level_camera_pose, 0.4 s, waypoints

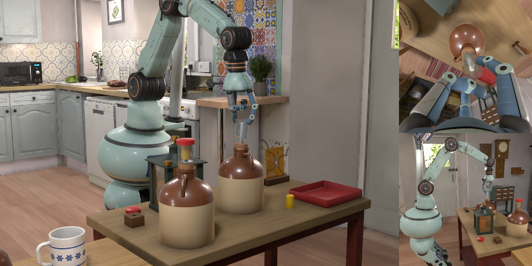R 122 205 1507, 3 100 2, 74 -4 67, 44, tips 0 28 102, 27 15 149, -27 15 150. Base. Camera 498, 0 16 99, 100 1 0
R531551627503600502574496567044t500500500i500500500m500500500 B500500500

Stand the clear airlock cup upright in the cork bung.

R530554626503600502574496567042i497499500m502500499
